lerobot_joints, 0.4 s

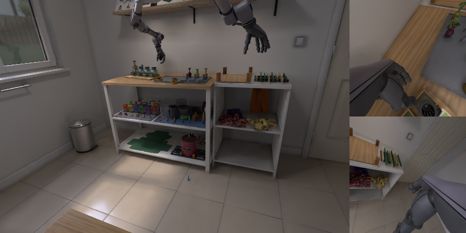R joints -42 67 107 27 -23 42, 354 -517 1130, 0 0 -100, 100 0 0, 96, tips 15 -12 123, 26 105 124, 5 106 125, -16 106 122, -40 102 103. L joints -14 51 73 68 -64 -7, 249 581 1021, -51 -27 -82, -84 -7 54, 36, tips 15 -22 124, 23 -73 126, 5 -72 125, -11 -40 66, -27 -38 59. Torso joints 783. Base. Camera -520 -1294 1206, 40 84 -37, 89 -45 -6
{"right_j1.pos": -41.8, "right_j2.pos": 67.3, "right_j3.pos": 106.6, "right_j4.pos": 27.0, "right_j5.pos": -23.2, "right_j6.pos": 41.9, "right_grip.pos": 100, "right_thumb_x.pos": 15.0, "right_thumb_y.pos": -12.1, "right_thumb_z.pos": 123.1, "right_index_x.pos": 25.9, "right_index_y.pos": 105.4, "right_index_z.pos": 124.4, "right_middle_x.pos": 5.0, "right_middle_y.pos": 106.3, "right_middle_z.pos": 125.3, "right_ring_x.pos": -16.1, "right_ring_y.pos": 106.2, "right_ring_z.pos": 121.7, "right_little_x.pos": -39.7, "right_little_y.pos": 102.0, "right_little_z.pos": 103.2, "left_j1.pos": -13.9, "left_j2.pos": 51.1, "left_j3.pos": 73.2, "left_j4.pos": 68.3, "left_j5.pos": -63.6, "left_j6.pos": -7.5, "left_grip.pos": 38, "left_thumb_x.pos": 14.6, "left_thumb_y.pos": -21.5, "left_thumb_z.pos": 124.4, "left_index_x.pos": 22.8, "left_index_y.pos": -72.6, "left_index_z.pos": 125.6, "left_middle_x.pos": 5.0, "left_middle_y.pos": -72.5, "left_middle_z.pos": 125.4, "left_ring_x.pos": -11.3, "left_ring_y.pos": -40.3, "left_ring_z.pos": 66.0, "left_little_x.pos": -27.0, "left_little_y.pos": -37.5, "left_little_z.pos": 59.5, "t1.pos": 783.1, "forward.pos": 0.0, "left.pos": 0.0, "turn_left.pos": 0.0}

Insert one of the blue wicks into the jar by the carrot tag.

{"right_j1.pos": -41.9, "right_j2.pos": 67.4, "right_j3.pos": 106.6, "right_j4.pos": 26.9, "right_j5.pos": -23.2, "right_j6.pos": 41.9, "right_grip.pos": 100, "right_thumb_x.pos": 15.0, "right_thumb_y.pos": -12.0, "right_thumb_z.pos": 123.1, "right_index_x.pos": 25.9, "right_index_y.pos": 105.4, "right_index_z.pos": 124.4, "right_middle_x.pos": 5.0, "right_middle_y.pos": 106.3, "right_middle_z.pos": 125.3, "right_ring_x.pos": -16.1, "right_ring_y.pos": 106.2, "right_ring_z.pos": 121.8, "right_little_x.pos": -39.7, "right_little_y.pos": 102.0, "right_little_z.pos": 103.2, "left_j1.pos": -14.8, "left_j2.pos": 53.6, "left_j3.pos": 66.8, "left_j4.pos": 69.4, "left_j5.pos": -49.6, "left_j6.pos": 25.3, "left_grip.pos": 37, "left_thumb_x.pos": 14.7, "left_thumb_y.pos": -21.4, "left_thumb_z.pos": 124.4, "left_index_x.pos": 22.6, "left_index_y.pos": -72.1, "left_index_z.pos": 124.9, "left_middle_x.pos": 5.0, "left_middle_y.pos": -72.0, "left_middle_z.pos": 125.3, "left_ring_x.pos": -11.4, "left_ring_y.pos": -40.3, "left_ring_z.pos": 66.0, "left_little_x.pos": -27.0, "left_little_y.pos": -37.5, "left_little_z.pos": 59.6, "t1.pos": 783.1, "forward.pos": 0.1, "left.pos": -0.3, "turn_left.pos": 0.0}
